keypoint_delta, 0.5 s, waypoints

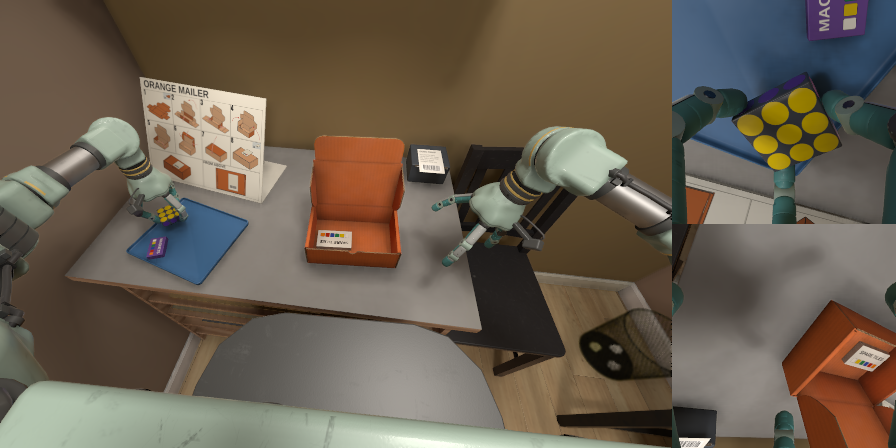R 272 474 334, -28 96 5, -96 -28 5, 142, tips 0 -82 147, 71 41 147, -71 41 146. L -460 559 473, 0 100 0, -81 0 -59, 61, tips 0 37 146, 33 -18 146, -35 -20 146. Base. Head 5 52. Camera 613, 0 79 61, 100 0 0

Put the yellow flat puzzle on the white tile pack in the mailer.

R500500500t500500500i500500500m500500500 L680458425502500531499501467t500490497i484508496m516509495 B500500500 E501500
